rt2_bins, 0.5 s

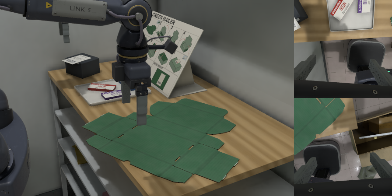R 428 -317 1035, 0 0 -100, 0 -100 0, 110. L 357 337 1049, 0 0 -100, 0 -100 0, 110. Base. Camera 203 -1048 1411, 30 86 -42, 94 -33 0

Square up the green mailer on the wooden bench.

0 129 126 127 128 128 128 0 129 126 128 128 128 128 0 162 80 158
